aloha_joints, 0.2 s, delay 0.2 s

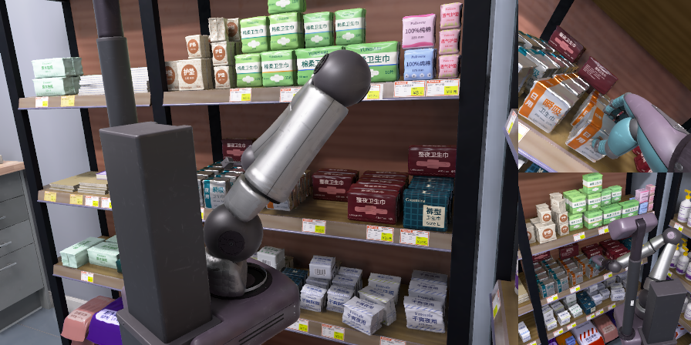R joints 42 38 93 136 -133 49 114, 432 251 982, 44 22 -87, 78 40 49, 37, tips 15 16 125, 21 69 125, 4 68 125, -13 65 122, -27 87 110. Torso joints 607. Base. Camera -391 -607 1330, 64 73 -25, 74 -67 -7
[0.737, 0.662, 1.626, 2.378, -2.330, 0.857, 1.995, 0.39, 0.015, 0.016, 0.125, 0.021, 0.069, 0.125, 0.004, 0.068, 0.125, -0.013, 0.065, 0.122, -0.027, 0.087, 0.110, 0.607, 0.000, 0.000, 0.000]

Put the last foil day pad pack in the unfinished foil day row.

[0.575, 0.654, 1.519, 2.325, -2.261, 0.898, 1.991, 0.23, 0.015, 0.022, 0.125, 0.021, 0.067, 0.125, 0.004, 0.067, 0.125, -0.013, 0.063, 0.121, -0.027, 0.090, 0.109, 0.607, 0.000, 0.000, 0.000]
